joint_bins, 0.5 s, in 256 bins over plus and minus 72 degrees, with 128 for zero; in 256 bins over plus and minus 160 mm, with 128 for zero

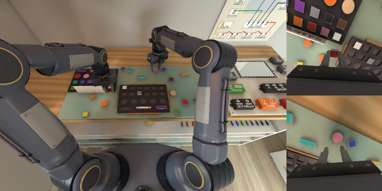R joints -14 54 3 59 -22 74 -6, 604 -90 57, 0 0 -100, 48 -88 0, 38. L joints -20 25 -12 104 -18 56 35, 442 179 67, 0 0 -100, 27 -96 0, 25. Torso joints 409. Base. Head -1 56. Camera 44 0 610, 55 -1 -83, -1 -100 0

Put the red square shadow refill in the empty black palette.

139 134 130 113 126 133 100 88 114 151 138 107 129 133 132 44 128 128 128 128 128 128
